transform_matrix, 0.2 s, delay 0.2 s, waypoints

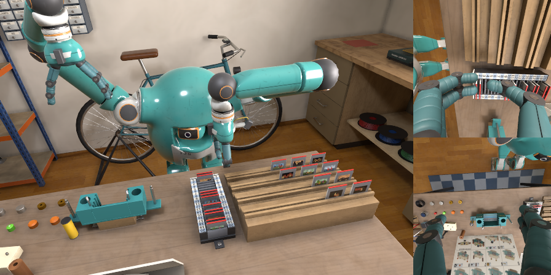R 311 -310 324, 0 0 -100, 0 100 0, 126, tips 0 -75 146, 12 74 147, -12 74 147. L 411 58 107, 0 -1 -100, 100 -1 0, 14, tips 0 16 130, 12 -15 130, -12 -15 130. Base. Camera 1010 -64 598, -83 11 -55, 17 98 -6
right matrix: -1.000 0.001 0.001 0.311 0.001 1.000 0.001 -0.310 -0.001 0.001 -1.000 0.324; gripper: 0.126; thumb: 0.000 -0.075 0.146; index: 0.012 0.074 0.147; middle: -0.012 0.074 0.147
left matrix: 0.015 1.000 -0.004 0.411 1.000 -0.015 -0.008 0.058 -0.008 -0.004 -1.000 0.107; gripper: 0.014; thumb: 0.000 0.016 0.130; index: 0.012 -0.015 0.130; middle: -0.012 -0.015 0.130
base: 0.000 0.000 0.000

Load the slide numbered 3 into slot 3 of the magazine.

right matrix: -1.000 0.001 0.001 0.311 0.001 1.000 0.000 -0.310 -0.001 0.000 -1.000 0.324
left matrix: 0.006 1.000 -0.002 0.433 1.000 -0.006 -0.010 0.151 -0.010 -0.001 -1.000 0.115; thumb: 0.000 0.016 0.129
